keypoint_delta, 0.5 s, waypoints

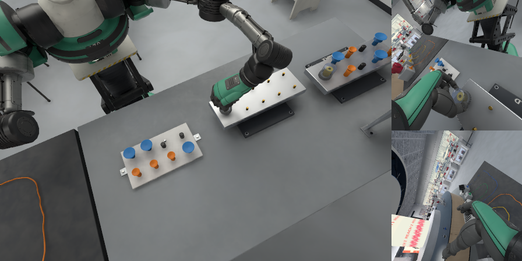R -655 172 96, 24 -10 -96, -91 32 -26, 96, tips 15 -12 123, 21 106 124, 4 106 125, -13 107 122, -28 104 102. L 52 559 365, 3 100 1, 99 -3 11, 22, tips 22 -20 125, 16 -69 125, 7 -45 63, -10 -42 56, -22 -42 51. Base. Camera 665, -7 90 44, 100 8 0

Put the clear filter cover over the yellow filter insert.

R501500499 L500502497500499527501499474t494507499i500492500m500501506r500502504l500501503 B500500500
